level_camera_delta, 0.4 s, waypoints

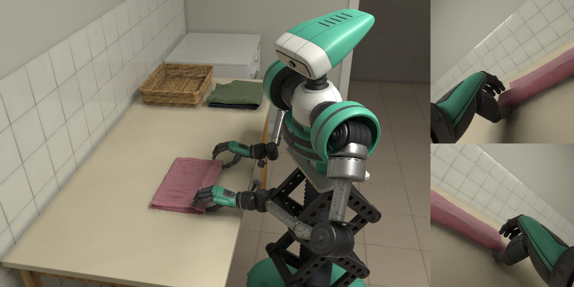R -20 1012 1532, -72 68 10, -66 -73 19, 42, tips 15 19 124, 21 75 125, 4 75 125, -12 76 121, -27 77 109. L -81 1013 1257, -71 68 18, 67 73 -10, 41, tips 15 -19 124, 21 -75 125, 4 -75 125, -13 -75 121, -27 -77 109. Base. Camera 1046, -2 52 86, 100 4 0

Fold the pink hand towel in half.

R508499499500500500501t500500500i500500500m500500500r500500500l500499500 L507499498500500500499t500500500i500499500m500500500r500500500l500500500 B500500500
